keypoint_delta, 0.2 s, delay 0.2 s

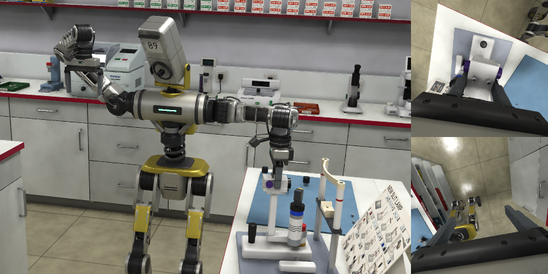R -433 363 1807, 0 100 0, -98 0 18, 110. L 251 571 1489, 0 100 -1, 2 1 100, 49. Base. Camera 846, 1 28 96, 100 -4 0

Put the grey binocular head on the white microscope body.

R500500500 L500491500501501510500500490 B500500500
